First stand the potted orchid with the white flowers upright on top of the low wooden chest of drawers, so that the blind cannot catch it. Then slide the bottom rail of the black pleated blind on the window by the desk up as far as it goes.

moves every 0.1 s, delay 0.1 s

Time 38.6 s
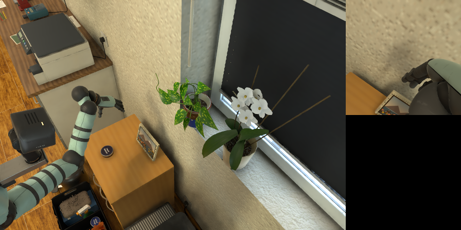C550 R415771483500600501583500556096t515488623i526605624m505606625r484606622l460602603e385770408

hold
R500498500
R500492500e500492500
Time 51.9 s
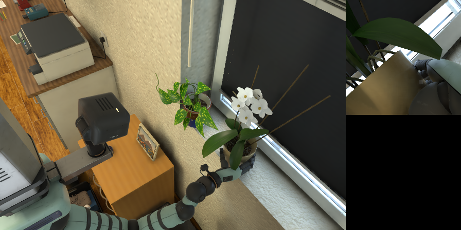C550 R564736396530511595595486471096t515491624i527619615m505612622r484610620l460604602e460782331

Ri499481507m500483502r500498500
Ri499480507
Ri499480507r500497501
Ri499480507r500496501
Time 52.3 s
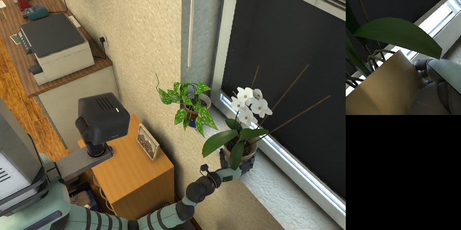C550 R564736396530511595595487471096t515492624i527619615m505612622r484608620l460605601e460782331

R503496497
R505491494i499480507r500499500
R505488486i499480507r500504499
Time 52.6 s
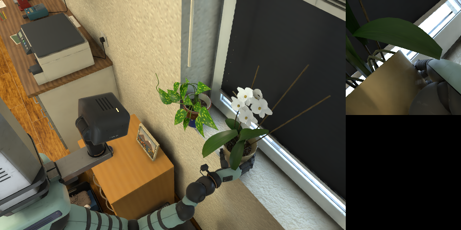C550 R564736396530511595595487471096t515492624i527619615m505612622r484607620l460605601e460782331

R503486479501499499500t506544500i499481506r500498501
R501487471500497499500t511544500i499481506r500495502
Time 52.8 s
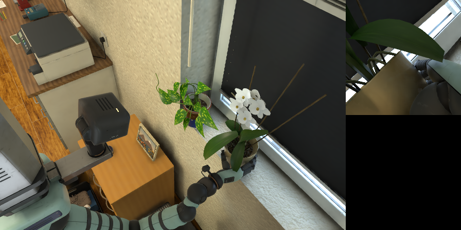C550 R565734393530511595595487471096t509493623i527618616m505613622r484609620l460605601e462781330

R499487465500497499500t513543501i499482506m499481503r500495501
R491492461t513544500i499482506m499481503r499499500
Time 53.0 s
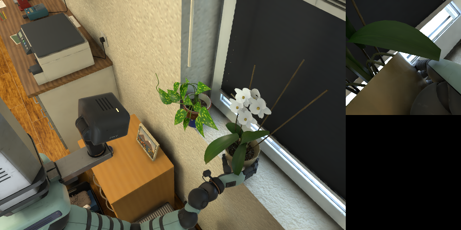C550 R565732387529511595595487473096t509493623i527618616m505613622r484608620l460605601e464780326

R480499461500502500500
R471506462500505500500t510544500m499482502r499498501
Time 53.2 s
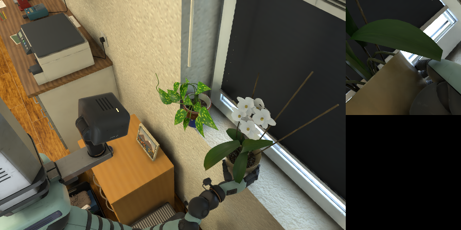C550 R563731378528510596596486474096t512492624i527618615m505612622r484607620l460605601e464780321

R466508463500506500500t510544500m499482502r499497501
R465512468500506500500m499482502r499498501
